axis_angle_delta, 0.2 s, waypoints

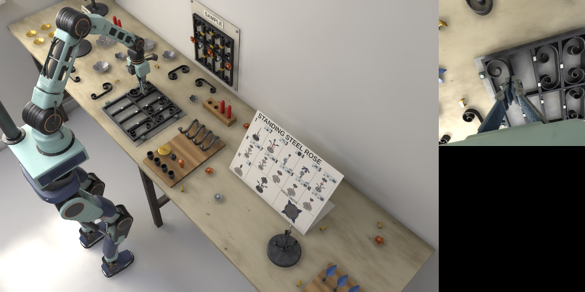R 519 114 54, 0 0 -100, -1 -100 0, 2. Base. Camera -162 -1185 1468, 40 45 -80, 74 -67 0

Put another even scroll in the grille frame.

position: 0.0 0.0 -0.4; rotation: 0.97 0.26 0.01 0.1; gripper: 0.0
base: 0.0 0.1 0.0
